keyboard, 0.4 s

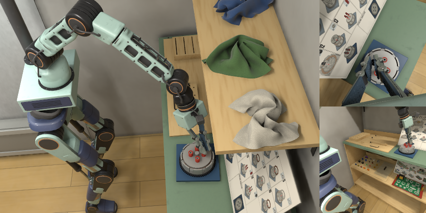R 53 1138 729, 28 91 -31, -74 -1 -68, 9. Base. Camera 2109, -7 77 63, 100 9 0

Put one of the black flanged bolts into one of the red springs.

> d1 f2 x9
